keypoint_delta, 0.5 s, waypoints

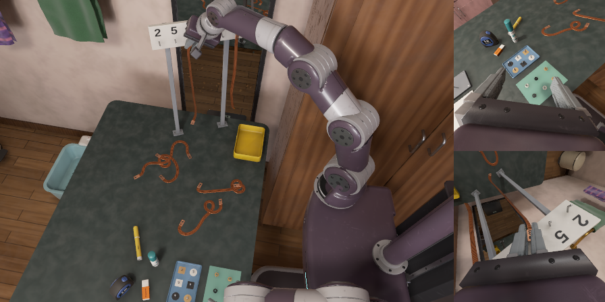R -81 680 858, -41 81 43, -90 -44 -2, 12. L 44 1049 204, -60 64 49, 78 32 54, 94. Camera 1181, 4 83 56, 100 -4 0

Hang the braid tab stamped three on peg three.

R498503507489493501510504502 L500500500
